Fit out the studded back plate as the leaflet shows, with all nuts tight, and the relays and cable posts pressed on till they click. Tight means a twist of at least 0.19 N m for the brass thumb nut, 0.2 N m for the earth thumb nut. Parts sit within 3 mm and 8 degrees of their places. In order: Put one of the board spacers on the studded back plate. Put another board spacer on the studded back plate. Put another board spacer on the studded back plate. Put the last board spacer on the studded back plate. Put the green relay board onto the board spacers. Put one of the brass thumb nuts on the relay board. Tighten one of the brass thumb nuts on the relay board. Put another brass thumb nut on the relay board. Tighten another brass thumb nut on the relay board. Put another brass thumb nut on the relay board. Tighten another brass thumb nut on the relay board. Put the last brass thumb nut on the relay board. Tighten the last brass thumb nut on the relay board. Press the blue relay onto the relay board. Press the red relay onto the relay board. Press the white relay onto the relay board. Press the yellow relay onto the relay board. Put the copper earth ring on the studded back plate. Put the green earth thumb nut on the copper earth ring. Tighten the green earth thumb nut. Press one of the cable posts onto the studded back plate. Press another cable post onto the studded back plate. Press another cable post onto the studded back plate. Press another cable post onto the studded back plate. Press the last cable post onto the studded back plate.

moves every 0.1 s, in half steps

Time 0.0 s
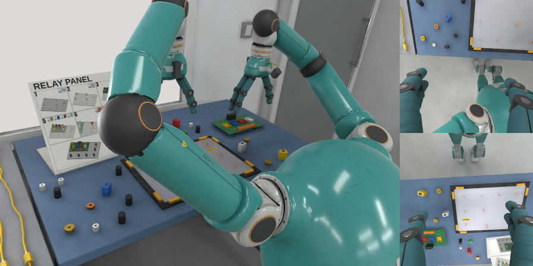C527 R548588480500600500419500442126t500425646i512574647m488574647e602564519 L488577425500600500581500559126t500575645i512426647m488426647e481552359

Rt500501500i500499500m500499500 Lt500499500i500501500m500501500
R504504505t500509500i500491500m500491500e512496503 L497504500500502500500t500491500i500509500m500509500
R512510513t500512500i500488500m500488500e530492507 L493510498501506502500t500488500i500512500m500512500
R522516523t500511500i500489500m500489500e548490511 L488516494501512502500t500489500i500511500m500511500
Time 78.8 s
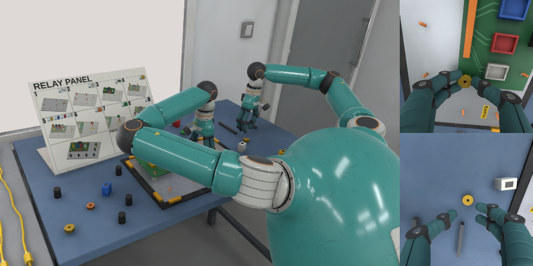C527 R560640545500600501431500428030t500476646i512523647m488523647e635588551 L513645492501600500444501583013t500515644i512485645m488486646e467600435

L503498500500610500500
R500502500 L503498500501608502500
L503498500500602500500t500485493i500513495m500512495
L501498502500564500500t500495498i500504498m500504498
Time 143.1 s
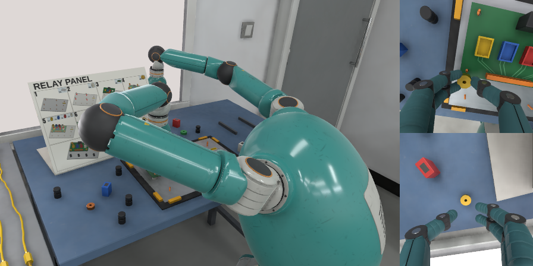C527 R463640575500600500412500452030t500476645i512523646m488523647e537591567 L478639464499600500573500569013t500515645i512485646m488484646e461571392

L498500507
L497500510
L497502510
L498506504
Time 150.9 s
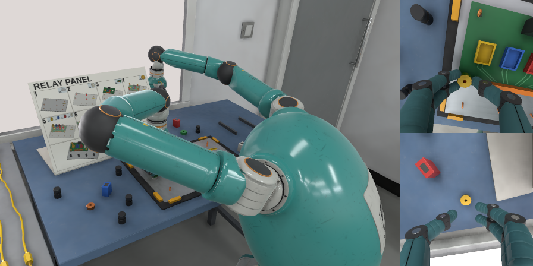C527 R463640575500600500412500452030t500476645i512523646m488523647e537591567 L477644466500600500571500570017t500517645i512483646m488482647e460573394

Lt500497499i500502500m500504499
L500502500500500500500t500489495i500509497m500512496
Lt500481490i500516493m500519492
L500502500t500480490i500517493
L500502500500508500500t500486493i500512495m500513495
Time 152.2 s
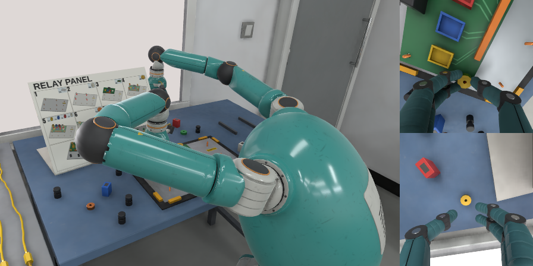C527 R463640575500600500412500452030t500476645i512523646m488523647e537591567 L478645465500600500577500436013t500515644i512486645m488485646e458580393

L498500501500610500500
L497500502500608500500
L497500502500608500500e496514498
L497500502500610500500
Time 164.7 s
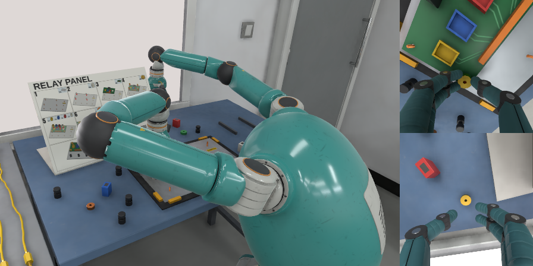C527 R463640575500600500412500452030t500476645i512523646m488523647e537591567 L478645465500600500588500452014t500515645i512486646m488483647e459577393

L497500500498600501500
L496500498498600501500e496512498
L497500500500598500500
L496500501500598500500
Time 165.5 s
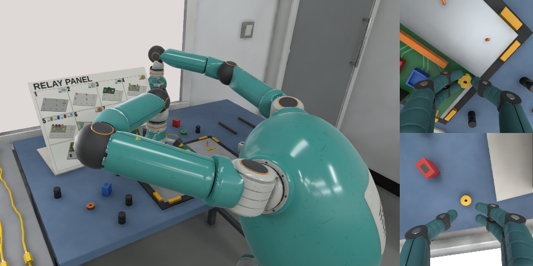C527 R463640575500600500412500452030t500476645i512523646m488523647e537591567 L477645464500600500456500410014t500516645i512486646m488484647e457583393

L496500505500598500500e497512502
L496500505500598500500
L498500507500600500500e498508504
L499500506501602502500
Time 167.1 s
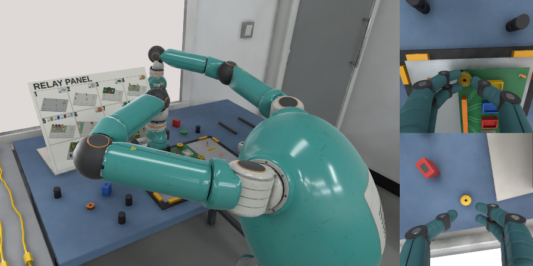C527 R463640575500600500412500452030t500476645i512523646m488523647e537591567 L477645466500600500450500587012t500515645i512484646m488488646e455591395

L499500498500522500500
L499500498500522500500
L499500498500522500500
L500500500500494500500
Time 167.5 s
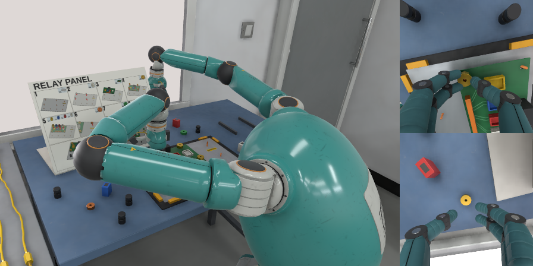C527 R463640575500600500412500452030t500476645i512523646m488523647e537591567 L477645466500600500462500593012t500515645i512484646m488488646e455591395

hold
hold
hold
hold
R505514496 Lt500485493i500513495m500510496
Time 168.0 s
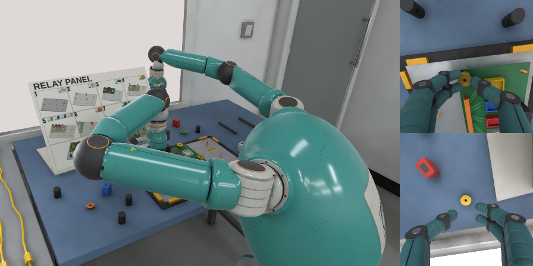C527 R463641575500600500412500452030t500476645i512523646m488523647e537591567 L477645466500600500457500590012t500515645i512484646m488488646e455591395

R507528492 Lt500496499i500503499m500502499
R508540494 Lt500501500i500499500m500499500
R508544494 L499498498
R505540496 L499484498t500501500i500499500m500499500
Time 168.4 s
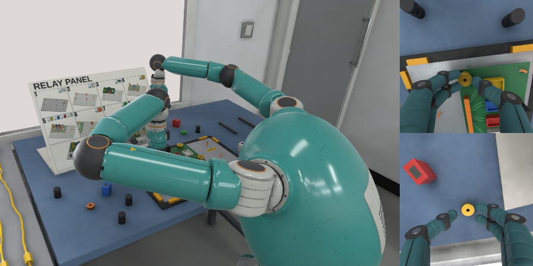C527 R465649574500600500412500452030t500476645i512523646m488523647e540594569 L477644466500600500457500590017t500518645i512482647m488485647e455591395

R500528497t500503500i500497500m500495499 L496466491502498499500t500502500i500498500m500498500
R499514498t500511500i500489500m500488499 L485462464502482499500t500509500i500491500m500488500
Rm500489500 L473466435500460500500i500492500
Rt500502499i500498499m500497499 L465472414500436500500t500508500m500491500e518478404
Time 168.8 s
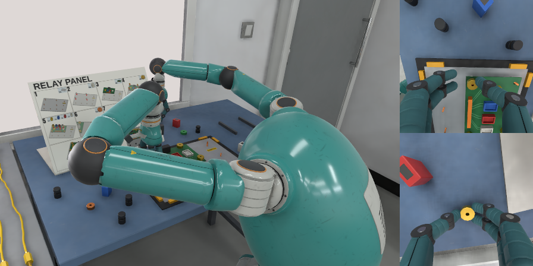C527 R465652574500600500412500452016t500483646i512516647m488515647e540596570 L473636456500600501439500579032t500525645i512475647m488476647e456588386

R500500500t500509496i500493497m500493497 L461478405500418500500m500496500e528474394
Rt500518491i500487494m500487494 L458480401500410500500
R500500500t500522489i500483493m500483493 L458480401500408497500
Rt500520490 L458480401500408497500
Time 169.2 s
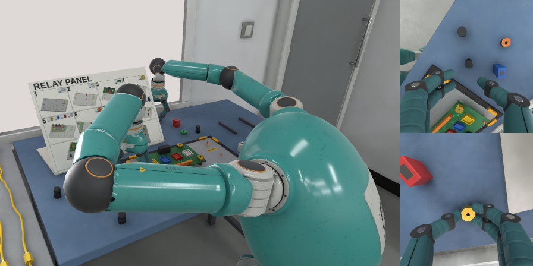C527 R465652574500600500412500452013t500485644i512516646m488514646e540596570 L463632434500600501402500522037t500527645i512474647m488474647e464583362

Rt500520491i500482493m500483493 L459480403499410498500
L462482406499410498500
L463482415500412500500
Ri500483493 L471486434500428500500
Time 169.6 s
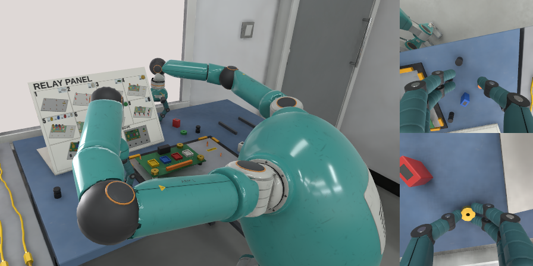C527 R465652574500600500412500452012t500485644i512515646m488514646e540596570 L455628414500600501410501456037t500527645i512474647m488474647e476582344

L481492454499450498500
L490496477497474500500
hold
hold
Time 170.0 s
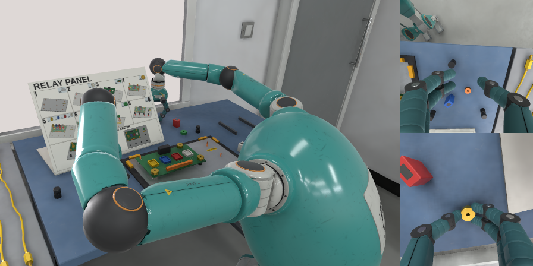C527 R465652574500600500412500452012t500485644i512515646m488514646e540596570 L453627410500600500419500441037t500527645i512474647m488474647e479581341

L501500502500500500500
hold
R500496500 L500500500
R502482499
R506464495501496502500
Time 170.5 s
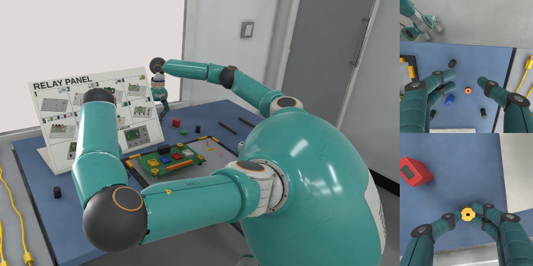C527 R465651574500600500412500452012t500485644i512515646m488514646e540596570 L453627410500600500419500441037t500527645i512474647m488474647e479581341

R528454481501480502500
R552452463500460500500
R567462447500438500500e556474525
R571474431500420500500e557478522 Le503492500
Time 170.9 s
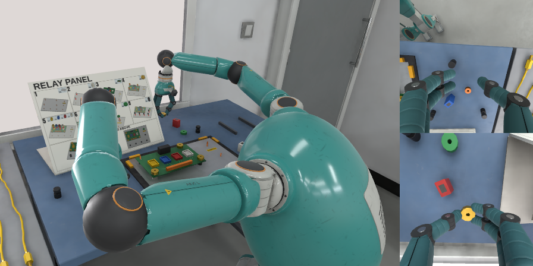C527 R475641566499600500430500429012t500485644i512515646m488514646e550591574 L453627410500600500419500441037t500527645i512474647m488474647e479582341

R566484418500410497500e542490516
R553490407500408497500e519490506
R530496400499408498500
R509494396499408498500
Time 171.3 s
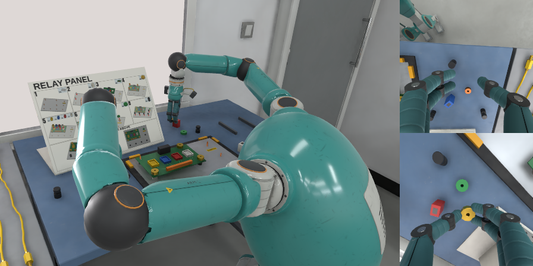C527 R485638549500600501482501402012t500485644i512515646m488514646e555588576 L453627410500600500419500441037t500527645i512474647m488474647e479581341

R488494394499408498500
R472496396500410500500
R458496401500410500500e421504455
R451494405500410500500e419498446
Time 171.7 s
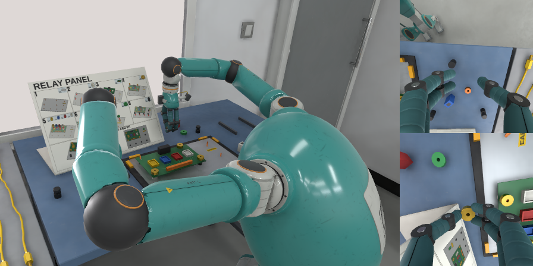C527 R480637524500600500557500418012t500485644i512515646m488514646e540590568 L453627410500600500419500441037t500527645i512474647m488474647e479581341

R447494407500410500500e423500441
R447494407500408500500e424502432
R449494406500408500500e426506425
R453494405498410501500e435502424
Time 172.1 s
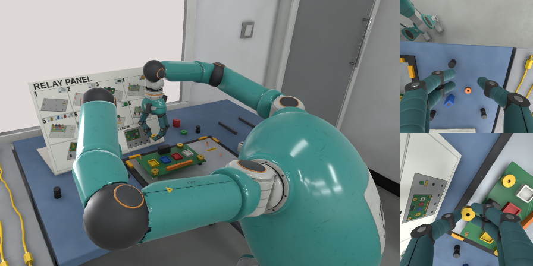C527 R470636505501600500594500466012t500485644i512515646m488514646e522590553 L453627410500600500419500441037t500527645i512474647m488474647e479580341

R462500406498410501500e443502425
R473504415500412503500e457502433 Le500502500
R487514440501428502500
R496520468500448503500
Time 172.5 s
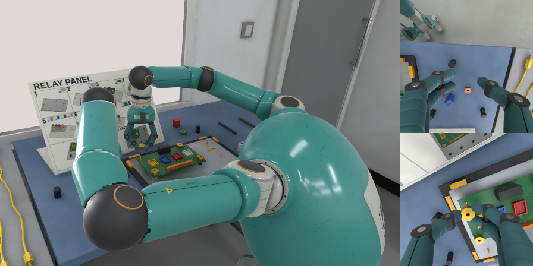C527 R462636485500600500593500536012t500485644i512515646m488514646e512591539 L453626410500600501419500441037t500527645i512474647m488474647e479580341

R500522490500472500500
hold
R500500500498500501500
R500498500
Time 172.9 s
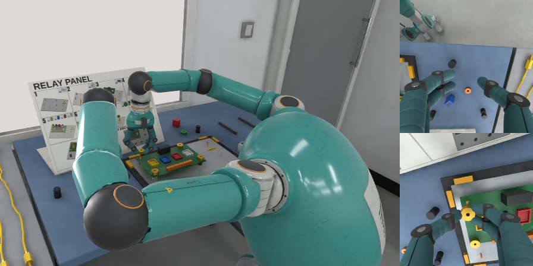C527 R462639483500600500588500548012t500485644i512515646m488514646e512593539 L453627410500600500419500441037t500527645i512474647m488474647e479581341

hold
R498500504
R496500508
R494502509
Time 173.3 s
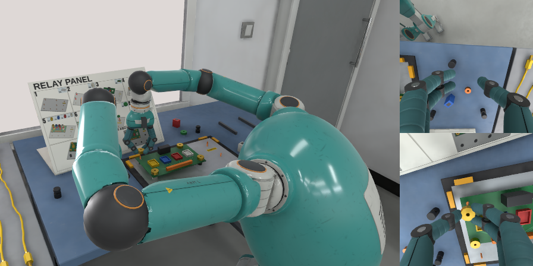C527 R462639484500600500588500547012t500485644i512515646m488514646e512593539 L453627410500600500419500441037t500527645i512474647m488474647e479581341

R496506508
R498508504
R500510503
R500510500
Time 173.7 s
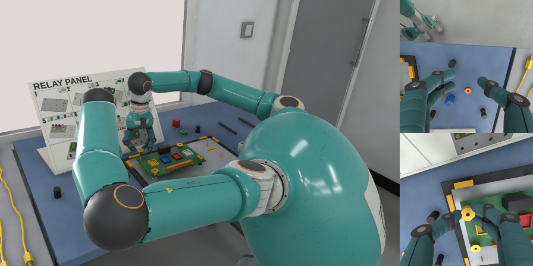C527 R461640485500600500588500547012t500485644i512515646m488514646e512594540 L453627410500600500419500441037t500527645i512474647m488474647e479581341

R500512500
R500512500
R500510500
R500510500
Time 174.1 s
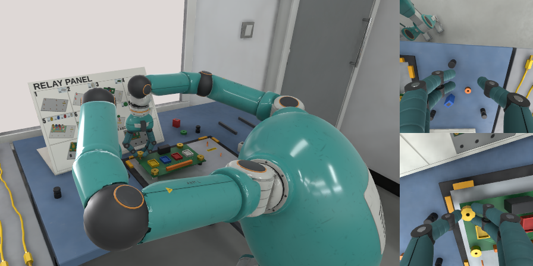C527 R461643485500600500588500547012t500485644i512515646m488514646e512595540 L453627410500600500419500441037t500527645i512474647m488474647e479581341

R500510500
R500506500
hold
R500500500
hold
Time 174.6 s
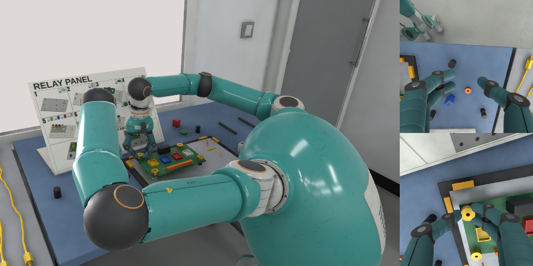C527 R462645485500600500588500547012t500485644i512515646m488514646e512596540 L453627410500600500419500441037t500527645i512474647m488474647e479581341

R500500500500508500500
R500500500500546500500
R498500501500586500500e499494498
R498498501500606500500
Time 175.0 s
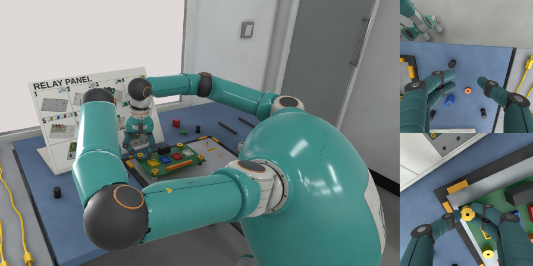C527 R461645485500600500599500515013t500485644i512515646m488514646e512596540 L453627410500600500419500441037t500527645i512474647m488474647e479581341

R500498503500610500500
R500498503500610500500e504488502
R501498502500610500500
R501498502500610500500
